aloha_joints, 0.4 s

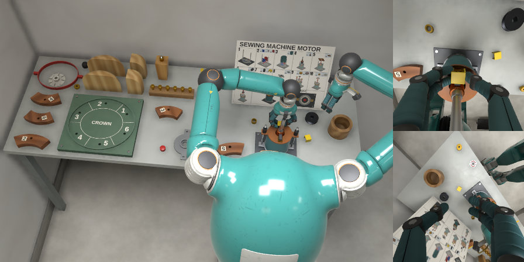R joints 109 78 -70 115 112 -96 -80, 406 -221 306, 0 0 -100, -79 61 0, 37, tips 0 -27 145, 12 26 146, -12 27 146. L joints 109 29 -84 96 -84 79 0, 404 -53 144, 0 0 -100, 2 -100 0, 19, tips 0 18 145, 12 -18 146, -12 -18 146. Torso joints 459. Base. Camera -605 172 1668, 52 7 -85, 11 -99 -1
[1.900, 0.507, -1.473, 1.682, -1.463, 1.385, 0.008, 0.15, 0.000, 0.018, 0.145, 0.012, -0.018, 0.146, -0.012, -0.018, 0.146, 1.905, 1.369, -1.221, 2.002, 1.951, -1.680, -1.388, 0.29, 0.000, -0.027, 0.145, 0.012, 0.026, 0.146, -0.012, 0.027, 0.146, 0.459, 0.000, 0.000, 0.000]

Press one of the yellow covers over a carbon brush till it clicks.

[1.893, 0.504, -1.482, 1.681, -1.471, 1.380, 0.009, 0.03, 0.000, -0.014, 0.128, 0.012, 0.008, 0.134, -0.012, 0.007, 0.135, 1.910, 1.370, -1.219, 1.999, 1.952, -1.684, -1.390, 0.29, 0.000, -0.027, 0.145, 0.012, 0.027, 0.146, -0.012, 0.026, 0.146, 0.458, 0.000, 0.000, 0.000]
